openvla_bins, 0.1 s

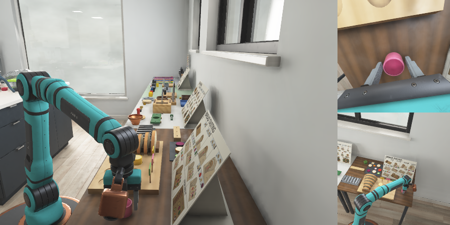R -143 302 731, -1 96 28, 100 -1 7, 62. Base. Camera 520, 1 -96 -27

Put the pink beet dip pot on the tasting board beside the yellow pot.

128 128 128 128 128 128 104 128 128 128
